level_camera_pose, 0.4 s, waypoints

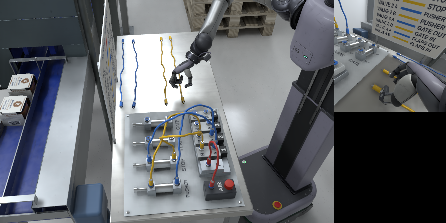R 51 843 923, 5 85 -52, -99 0 -11, 14, tips 14 21 91, 14 58 91, 6 37 63, -9 33 55. Base. Camera 893, -1 73 69, 100 1 0
R513711481505585448401500489014t500500500i500500500m500500500r500500500 B500500500

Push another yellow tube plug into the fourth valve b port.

R514715481505586449401500490015t499500500i499500500
